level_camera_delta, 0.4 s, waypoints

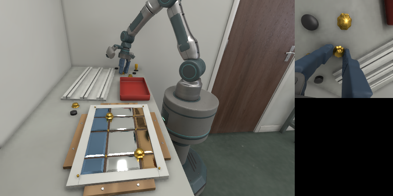R -164 389 1094, -15 97 -17, -62 -23 -75, 31. Base. Camera 405, 4 48 88, 100 -8 0

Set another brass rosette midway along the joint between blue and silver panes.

R500496500500500500489 B500500500
